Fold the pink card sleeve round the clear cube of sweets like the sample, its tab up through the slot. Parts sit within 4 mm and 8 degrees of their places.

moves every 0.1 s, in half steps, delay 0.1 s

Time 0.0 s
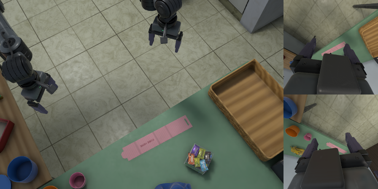C566 R406739354511599497524500597094e352697431 L515738408497600493594500466094e460692483

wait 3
Re505500509
hold
R502498499499498498460 L502498499
R519490495492482495460 L507490495500506494500
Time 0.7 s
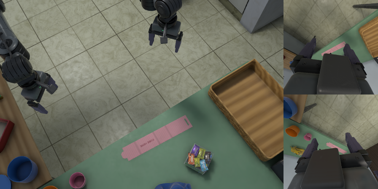C566 R406739354511599497524500597094e353697432 L515738408497600493594500466094e460692483

R539482490483464489460 L514480491499514485500
R551476488479452484500 L521472488499520479500
R555472487477446483460 L524468485499524475500
R557468486476444485460 L525464482499526475500
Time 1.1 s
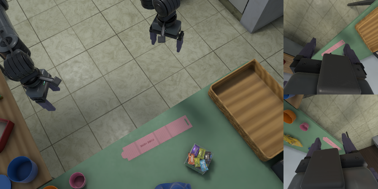C566 R415735351522597490496512599057e359696435 L518733406509599492589489456094e464692485

R557466486475444490460 L527460482502528476500
R557466488473444495465e524490483 L529458479503528478500
R558466490474444499500 L529456479503530478500
R554464491472442499500 L525458480505530479500
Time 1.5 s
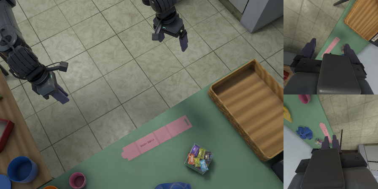C566 R427728349534593483456531584000e364694432 L524724402525596490574474438094e471690487

R555460493473442501500 L527456482508530480500
R554460495472444504500 L529456479508530480500
R553458494472444504500 L529456479510530481500
R552460496472444504500 L529456479510530481500
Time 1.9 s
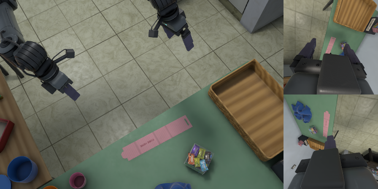C566 R439719347540589480425545549000e368691427 L530714397537592488553468421094e479686486

R554458495470446505500 L529452479510530481500
R550456497468446505500e511480460 L527454480513528483500
R551454499469446507500 L526454478513528483500
R549452499469448507500 L529452479515528482500
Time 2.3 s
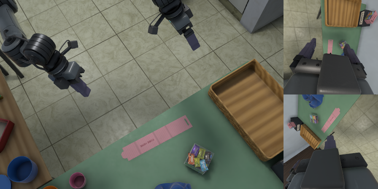C566 R451709346546586477412547503000e371687418 L536704393547588487529471409094e485681483

R549452501469448507500 L529454481515528482500
R548452504467448508500 L529454479515528484500
R548450504465448510500 L526452478517528483500
R546448503465448510500 L526452478517528483500
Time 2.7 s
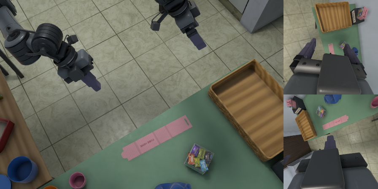C566 R462699347550583475417536457000e374681410 L542694388555582486505480402094e491674479

R546446505465448510500 L527454480517526483500
R545446507467450510500 L525458482515524484500
R543448508467452510500 L522462484514522486500
R536456506471460508500e510460464 L519470487513516489500
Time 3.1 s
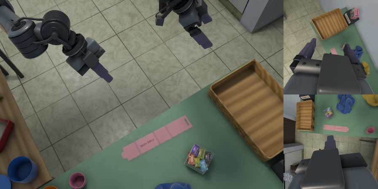C566 R472687348553580473439514422000e378672402 L548684384562577484484493402094e496667476

R527466503477470508500 L515476488510512492500
R513480502489482504500 L508486493505508496500
R505494502
hold
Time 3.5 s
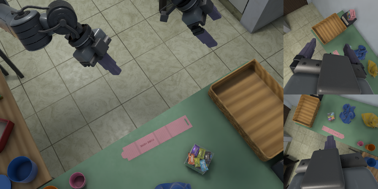C566 R476681349555579473455500411000e379668398 L551680382565574484476500403094e498664475

hold
B501500499
B506504490
B515509474
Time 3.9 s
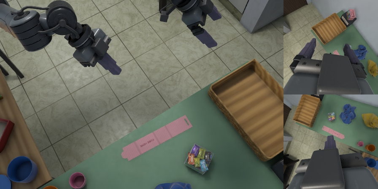C566 R476681348555579472454501411000e379668398 L550680380565575483475500403094e498665473

B525515457
B532519444
B536520438
R500500500498500501500 B536520439
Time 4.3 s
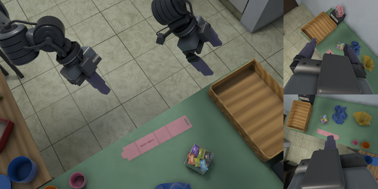C566 R467681330551579465443501418000e378668394 L545680353562574475463500407094e505665456

B531518446
B523513459
B513507477
hold
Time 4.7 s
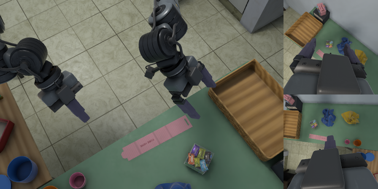C566 R455681312545579458431500427000e376668388 L535680322558574466449500414094e511664428

hold
hold
hold
hold
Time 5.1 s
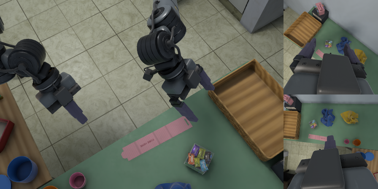C566 R454681312545579457431500428000e375668387 L535680322557574466449500414094e511665427

hold
R500502500
R500506500 L500506500
R500512500e500512500 L500512500e500512500
R500518500e502520499 L500520500e499522498
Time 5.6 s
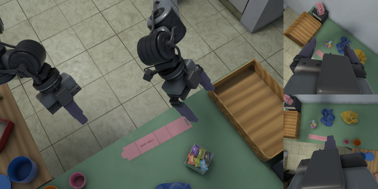C566 R455682312545579457431500428000e375669388 L535681322557574466449500414094e511666427

R500524500e504526499 L500524500e499528498
R500528500e502530499 L500528500e500532500
R500536500e500538500 L500536500e500538500
R500542500e500542500 L498544501e500542500
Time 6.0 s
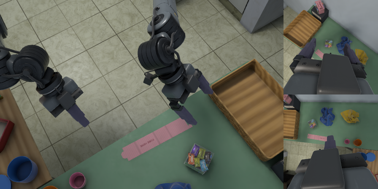C566 R455689312544579457431500428000e375676387 L535688322557574466449500414094e511673426

R500548500e498546501 L500548500e501544502
R500552500e494546502 L500552500e501544502
R500550500e494544502 L500550500e501542502
R500542500e498540501 L500542500e500540500
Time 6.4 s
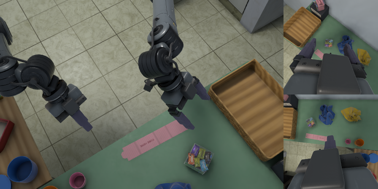C566 R455700312544579457431500428000e375686388 L535699322557574466449500414094e511682427

R500538500e500540500 L500536500e500540500
R500538500e500540500 L500536500e500540500
R500540500e500540500 L500540500e500540500
R500542500e500540500 L500542500e500540500
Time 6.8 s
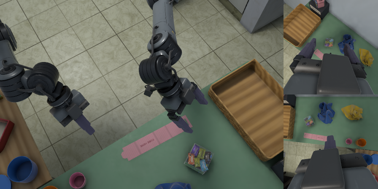C566 R455708312545579457431500428000e375693388 L535706322557574466449500414094e511689427

R500540500e500540500 L500540500e500540500
R500538500e502538499 L500538500e500540500
R500538500e500540500 L500540500e500540500
R500540500e500540500 L500540500e500540500
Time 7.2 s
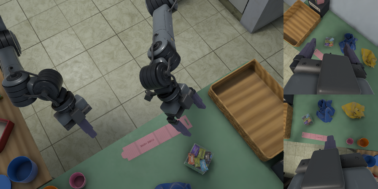C566 R455716312544579457431500428000e375701388 L535715322557574466449500414094e511698427

R500540500e500540500 L500538500e500540500
R500538500e500540500 L500538500e500538500
R500538500e500538500 L500538500e500538500
R500538500e500538500 L500538500e500538500
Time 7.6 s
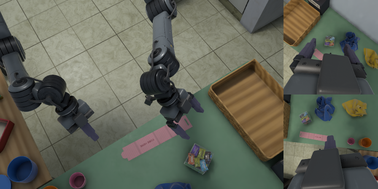C566 R455726312545579457431500428000e375712388 L535725322557574466449500414094e511709427

R500538500e500538500 L500538500e500538500
R500538500e500538500 L500540500e500538500
R500540500e500538500 L500540500e500538500
R500540500e500540500 L500538500e500540500
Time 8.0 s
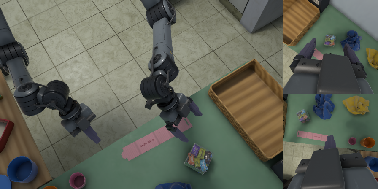C566 R455735312544579457431500428000e374721388 L535734322557574466449500414094e511717427

R500538500e500540500 L500538500e500540500
R500538500e500538500 L500538500e500540500
R500538500e500538500 L500538500e500538500
R500538500e500538500 L500538500e500538500
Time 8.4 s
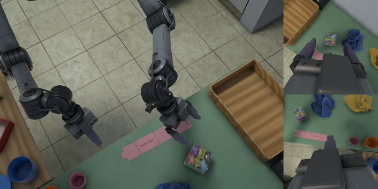C566 R455743312544579457431500428000e374729388 L535742322557574466449500414094e511726427

R500536500e502538499 L500538500e500538500
R500540500e500540500 L500540500e500540500
R500540500e500540500 L500538500e500540500
R498540501e500540500 L500540500e500540500
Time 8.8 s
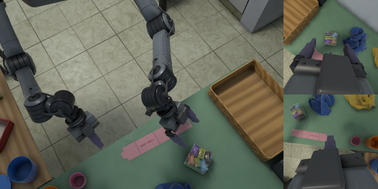C566 R455752312544579457431500428000e375738388 L535751322557574466449500414094e511734427

R500538500e500540500 L500540500e500540500
R500540500e500540500 L500540500e500540500
R500540500e500540500 L500538500e500538500
R500540500e500540500 L500540500e500538500
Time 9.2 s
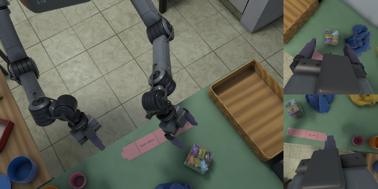C566 R455761312544579457431500428000e375747388 L535760322557574466449500414094e511743427

R500538500e502538499 L500538500e500540500
R500540500e500540500 L500540500e500540500
R500540500e500540500 L500540500e500540500
R500540500e500540500 L500540500e500540500
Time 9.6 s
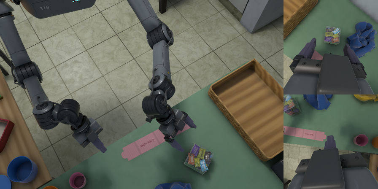C566 R455770312544579457431500428000e375756388 L535769322557574466449500414094e511752427

R500538500e500540500 L500540500e500540500
R500536500e502538499 L500538500e500540500
R500532500e504536499 L500532500e499538498
R500528500e506534498 L500526500e499536496
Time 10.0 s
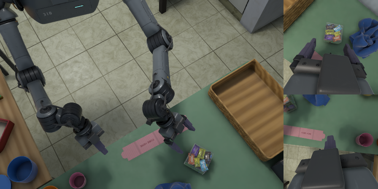C566 R454778312544579457431500428000e375764388 L535777322557574466449500414094e511761427

R500520500e504526499 L500520500e499526498
R500512500e502514499 L500514500e500514500
R502506499e500506500 Le500506500
hold
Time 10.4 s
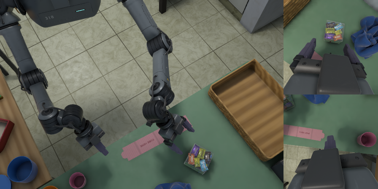C566 R454781312544579457431500428000e376768387 L535780322557574466449500414094e511765426

R500502500
L500502500
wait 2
L513506489
L533512473
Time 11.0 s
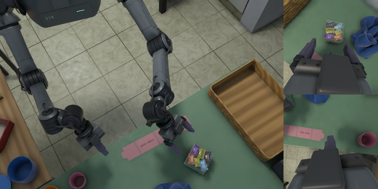C566 R454781312544579457431500428000e376768387 L536780321557575466449500414094e511764426

L551516458
L558520449
L553526453
L542534464
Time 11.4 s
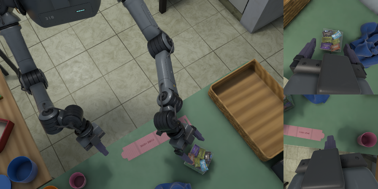C566 R455781312544579457431500428000e376768387 L548785311557575466449500414094e512755419

L524538479
L510536492
L501530497
L498522501
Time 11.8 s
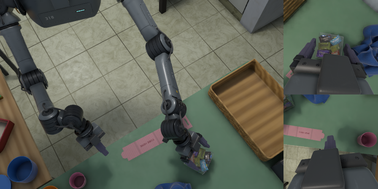C566 R454781312544579457431500428000e376768387 L551792309557575466449500414094e510753417

L498512501
hold
hold
L500500500500500500497
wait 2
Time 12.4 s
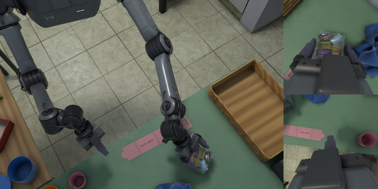C566 R454781312544579457431500428000e376768387 L551794309557574466449500414094e510753417

hold
L500500500500500500497
hold
L500500500500500500497
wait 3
L500478500
L492458503500502500500
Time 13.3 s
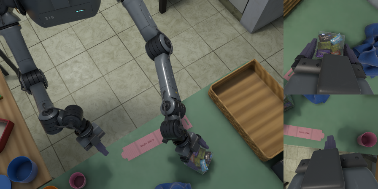C566 R454781312544579457431500428000e376768387 L551794309557575466449500414090e510753417

L462458512500510500500
L430474523500520500500
L409490531500526500500
L402498535500530500500
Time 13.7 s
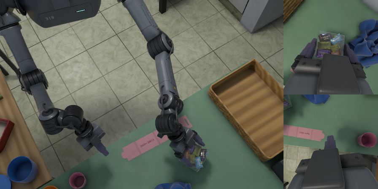C566 R455781312545579457431500428000e376768387 L543786311554574461442500418090e511758421

L400500534500530500500
L402500533500530500500
L400500534500530500500
L397500533500530500500
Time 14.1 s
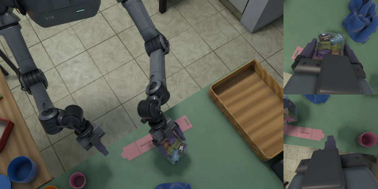C566 R455781312545579457431500428000e376768387 L519786320543574449424500435090e506774433

L397502533500528500500
L405504532500526500500
L437518521502518499500e483520517
L473530508500508500500e507504512
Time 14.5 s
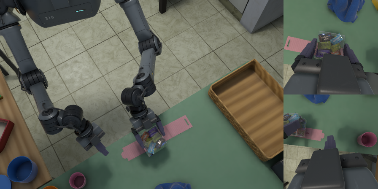C566 R454781312544579457431500428000e376768387 L498787327532574441412500452090e499782438

L496522499
hold
hold
hold
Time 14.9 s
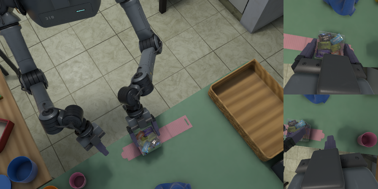C566 R455781312544579457431500428000e376768387 L496790328531574441412500453090e501782439

hold
L500508500
L500514500
L498514501
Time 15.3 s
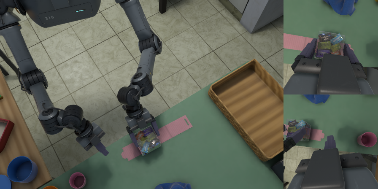C566 R454781312544579457431500428000e376768387 L496791328531574441412500453090e501782439

L500510500500500500504
L500506500
hold
hold
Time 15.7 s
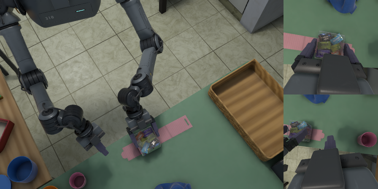C566 R455781312544579457431500428000e376768387 L496793328531574441412500453092e502782440

hold
hold
R511508500497506499500 L500476500
R522514503497512497500 L504452501
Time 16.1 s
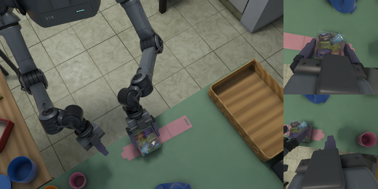C566 R455781312544579457431500428000e375768387 L496793328531574441412500453094e503782440

R529520502495516498500 L521446511
R533522503492518496500 L544452522499500498460
R538526505492520496500 L565472534499500496460
R536526506494520496500 L581490541499500496460
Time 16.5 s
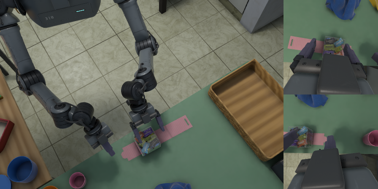C566 R461786312540576448422498437000e372769387 L502782331532574440411500454094e496784439

R536526504494520496500 L586506543497500499500
R530530502492520496500 L585514542497500499500
R518532498494516496500 L583524540499500496460
R507532495497512497500 L583530540499500496460e530508547
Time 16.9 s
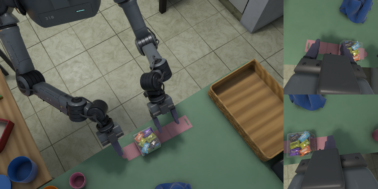C566 R469792313533572439413498450000e372768386 L521784340532572439411501454062e496788446

R498532494497506499500 L581534541497500499460e534504547
R492530495 L578534540497500499460e532502548
R487526494 L565536534499498498460e530502547
R485522495 L552538526499498498460e529498545
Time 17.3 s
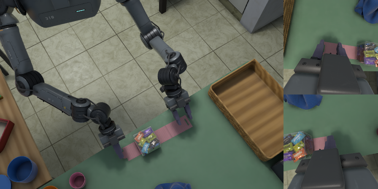C566 R468799312532571437412498453000e370768386 L540792350534571438411502454030e504789459

R487518494 L538540518500500500470e526496542
R494514496 L526538514
R497508497 L519534510
L513526508
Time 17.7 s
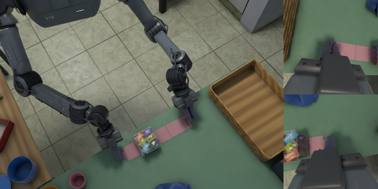C566 R466802311532571437412498453000e368769386 L547801353534571438411502454000e509789467

L508514504
hold
hold
hold
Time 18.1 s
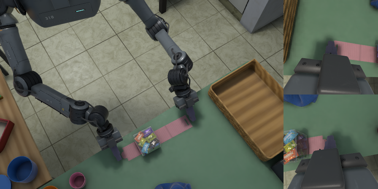C566 R466802311532571437412498453000e368769386 L548802353534571438411502454000e510788468

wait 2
R503510501 L500510500
R505518502 L498518501
R503516503 L498518501
R503510503 L497510499
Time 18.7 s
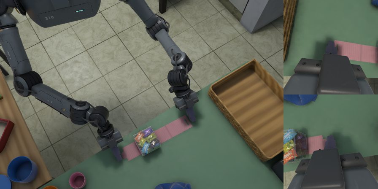C566 R466805311532571437412498453000e369769386 L547805354534571438411502454000e510788470

R505504502 L495504498
R508502504 L492504495
L492502495
R505500502
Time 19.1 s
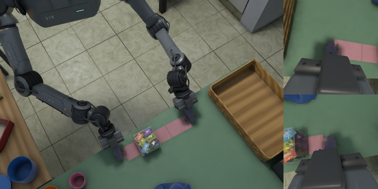C566 R467805311531571437411498454000e369769386 L547805353534571438412502453000e510788470

R503498501 L495496498
R503492501 L495490498
R505482502 L495476498
R506474504 L494466496
